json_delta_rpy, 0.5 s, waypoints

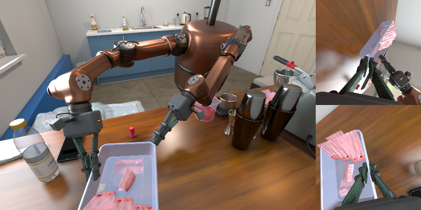R 704 -777 56, 49 -2 -87, -27 -96 -13, 8. L 642 -555 64, 36 -79 -50, 21 -45 87, 5. Camera 1050 -673 468, -81 25 -52, 32 95 -3

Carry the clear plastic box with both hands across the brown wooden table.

{"right": {"position": {"x": -0.1, "y": 4.1, "z": 0.2}, "rotation": {"roll": 0.3, "pitch": 0.2, "yaw": 0.5}, "grip": 0.18}, "left": {"position": {"x": -1.1, "y": 0.2, "z": -2.0}, "rotation": {"roll": -0.4, "pitch": -0.1, "yaw": 0.0}, "grip": 0.16}}
